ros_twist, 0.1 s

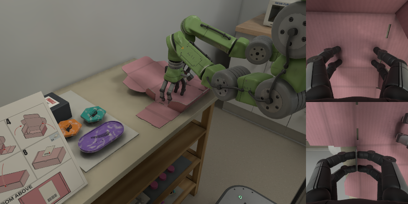R 596 -108 45, 11 1 -99, -2 100 0, 0, tips 18 -7 130, 18 7 130, -18 7 131, -18 -8 130. L 529 45 17, 1 0 -100, -2 100 0, 76, tips 18 46 147, 18 -46 146, -18 -46 147, -18 46 147. Base. Camera -2 785 603, 54 -62 -57, -75 -67 1

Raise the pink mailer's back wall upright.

right_twist: {linear: {x: -0.032, y: -0.001, z: 0.005}, angular: {x: -0.02, y: -0.66, z: 0.00}}
right_gripper: {position: 0.000}
right_thumb: {thumb_x: 0.000, thumb_y: 0.000, thumb_z: 0.000}
right_index: {index_x: 0.000, index_y: 0.000, index_z: 0.000}
right_middle: {middle_x: 0.000, middle_y: 0.000, middle_z: 0.000}
right_ring: {ring_x: 0.000, ring_y: 0.000, ring_z: 0.000}
left_twist: {linear: {x: 0.000, y: 0.000, z: 0.000}, angular: {x: 0.00, y: 0.00, z: 0.00}}
left_gripper: {position: 0.080}
left_thumb: {thumb_x: 0.000, thumb_y: 0.000, thumb_z: 0.000}
left_index: {index_x: 0.000, index_y: 0.000, index_z: 0.000}
left_middle: {middle_x: 0.000, middle_y: 0.000, middle_z: 0.000}
left_ring: {ring_x: 0.000, ring_y: 0.000, ring_z: 0.000}
cmd_vel: {linear: {x: 0.000, y: 0.000}, angular: {z: 0.00}}
